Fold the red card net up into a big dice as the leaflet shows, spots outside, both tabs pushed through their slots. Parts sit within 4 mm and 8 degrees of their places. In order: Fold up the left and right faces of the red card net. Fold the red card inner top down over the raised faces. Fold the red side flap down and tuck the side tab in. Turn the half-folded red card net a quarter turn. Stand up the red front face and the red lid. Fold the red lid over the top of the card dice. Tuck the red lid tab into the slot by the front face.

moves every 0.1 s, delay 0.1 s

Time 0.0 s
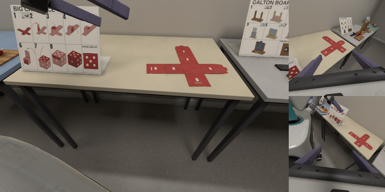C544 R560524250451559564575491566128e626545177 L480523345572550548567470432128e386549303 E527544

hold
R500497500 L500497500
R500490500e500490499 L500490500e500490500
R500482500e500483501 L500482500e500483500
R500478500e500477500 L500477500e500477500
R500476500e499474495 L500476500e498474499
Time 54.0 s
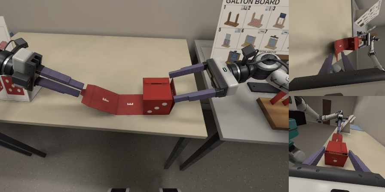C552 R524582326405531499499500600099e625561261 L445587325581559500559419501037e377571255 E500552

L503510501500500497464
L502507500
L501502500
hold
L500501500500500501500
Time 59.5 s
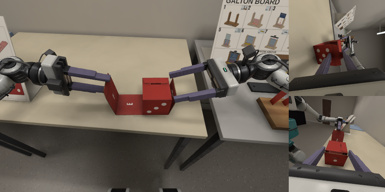C552 R524582326405531499499500600099e625561261 L472580326597525501525403500049e377569256 E500552

hold
L501500501500500502500
L498502501500500508500
L495503500500500514500
L496502500500500510500
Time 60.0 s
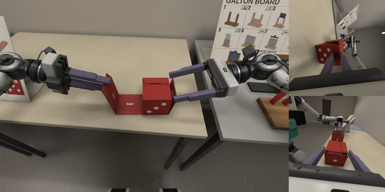C552 R524582326405531500499500600099e625561261 L471581326594533501533406500027e376567257 E500552

L498501500500500504500
hold
L500501500500500500486
hold
hold
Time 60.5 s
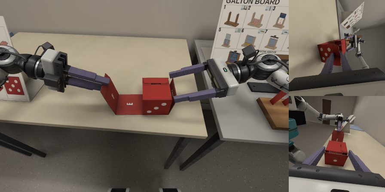C552 R524582326405531500499500600099e625561261 L470581326592539501539408500027e375564258 E500552

hold
hold
hold
L499501501500500501500
L490503500499500508500
L482505500499500514500
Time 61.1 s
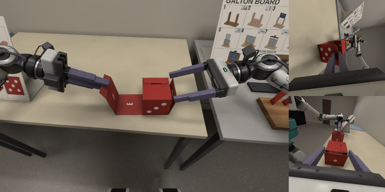C552 R524582326405531500499500600099e625561261 L470581326592540501540408500014e375564259 E500552

L487504500500500511500
hold
hold
L501500500500500500494
L501500500500500500493
L501500500500500499493
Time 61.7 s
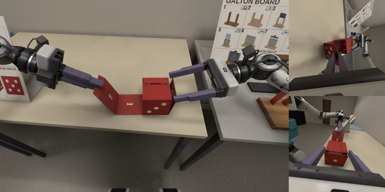C552 R524582326405531500499500600099e625561261 L465582326585552500552415500013e374560259 E500552

hold
L500500501
hold
hold
hold
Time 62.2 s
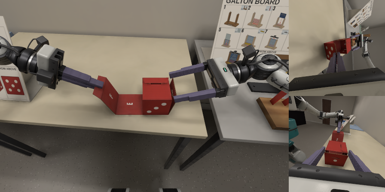C552 R524582326405531500500500600099e625561261 L465582326585552500552415500004e374560259 E500552

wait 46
L501500500
hold
hold
L486508500500500508500
L471517500500500516500
L469523499500500519500
L473528499500500519500
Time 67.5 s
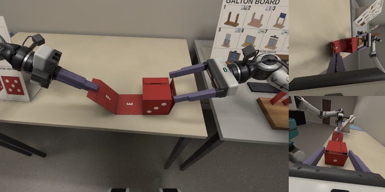C552 R524582326405531500500500600099e625561261 L457587326576565500565424500003e373557259 E500552

L479531499499500519500
L486530500499500520500
L493524500500500520500
L499513500500500518500
L507491500500500510500
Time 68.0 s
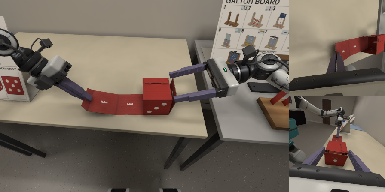C552 R524582326405531500499500600099e625561261 L448601326548588500588452500004e374555263 E500552

L515470500500500502500
L523459500500500498500
L529455500
L528457501500500499500
L527460501e516483524
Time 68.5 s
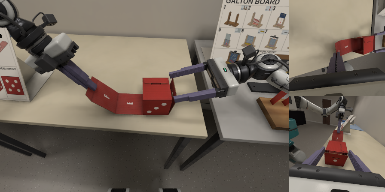C552 R524582326405531500499500600099e625561261 L459582326544590500590456501003e380551273 E500552

L529463501500500502500
L533466500500500505500
L537471500500500508500
L540475500500500510500e541468532
L543480501501500511500e543456526
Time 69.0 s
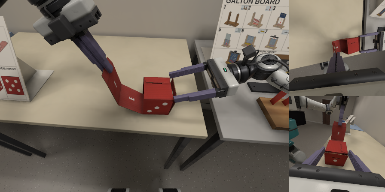C552 R524582326405530500499500600099e625561260 L477564326535594500594465501004e395540290 E500552

L544485501501500512500e548453521
L546490501500500513500e555455516
L548495501500500514500e564458511
R500501500 L548500501501500514500e568466505
L543504501501500512531e564475499
